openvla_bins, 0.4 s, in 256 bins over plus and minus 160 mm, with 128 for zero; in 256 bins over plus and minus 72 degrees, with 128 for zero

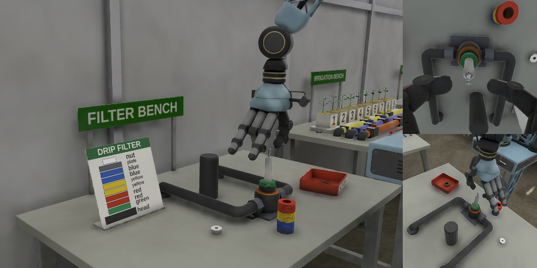R 184 38 1100, -2 98 22, -68 14 -72, 49, tips 0 -38 159, 30 120 161, 0 35 161, -30 123 158. Camera 448, 1 -98 -21

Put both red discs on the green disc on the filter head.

137 130 89 128 128 128 83 128 128 128 128 129 127 128 128 128 128 128 128
